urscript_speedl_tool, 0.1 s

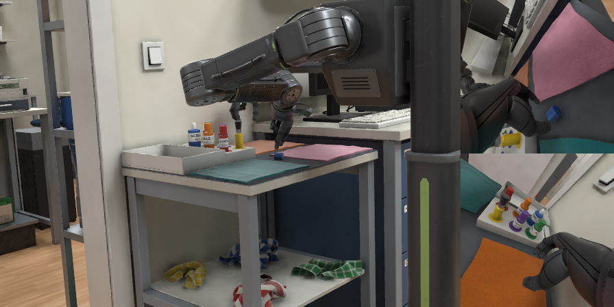R 42 188 1933, 0 100 0, -93 0 -37, 44, tips 12 11 105, 20 67 105, 6 67 105, -8 34 56, -18 33 50. L 131 247 1712, -33 94 11, -31 0 -95, 25, tips 13 -14 104, 13 -65 106, 5 -36 62, -8 -34 55, -18 -33 50. Base. Camera 1095, -1 15 99, 100 5 0

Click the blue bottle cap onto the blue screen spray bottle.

speedl(in_tool([0.000, 0.000, 0.000, 0.00, 0.00, 0.00]), a=5) # right
rq_move(116) # right
set_thumb([0.000, 0.000, 0.000]) # right
set_index([0.000, 0.000, 0.000]) # right
set_middle([0.000, 0.000, 0.000]) # right
set_ring([0.000, 0.000, 0.000]) # right
set_little([0.000, 0.000, 0.000]) # right
speedl(in_tool([0.013, -0.002, 0.029, 0.04, 0.00, 0.10]), a=5) # left
rq_move(177) # left
set_thumb([0.000, 0.000, 0.000]) # left
set_index([0.000, 0.000, 0.000]) # left
set_middle([0.000, 0.000, 0.000]) # left
set_ring([0.000, 0.000, 0.000]) # left
set_little([0.000, 0.000, 0.000]) # left
set_base([0.000, 0.000, 0.00])
